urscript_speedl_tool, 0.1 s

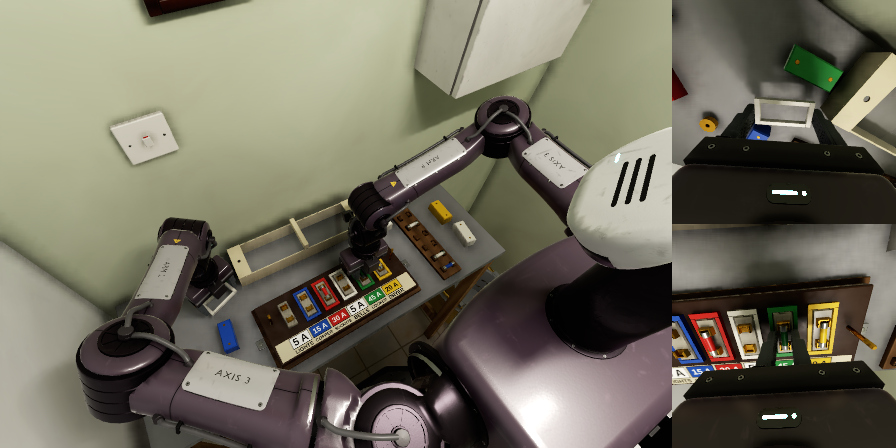R 79 826 420, 0 100 0, 86 -1 52, 20. L -281 835 351, 0 100 1, 60 -1 80, 81. Base. Camera 1734, 1 82 57, 100 -2 0

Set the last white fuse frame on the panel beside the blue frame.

speedl(in_tool([0.005, 0.003, -0.006, 0.00, 0.00, 0.00]), a=5) # right
rq_move(209) # right
speedl(in_tool([-0.020, 0.034, -0.167, 0.06, 0.06, -0.08]), a=5) # left
rq_move(78) # left
set_base([0.000, 0.000, 0.00])
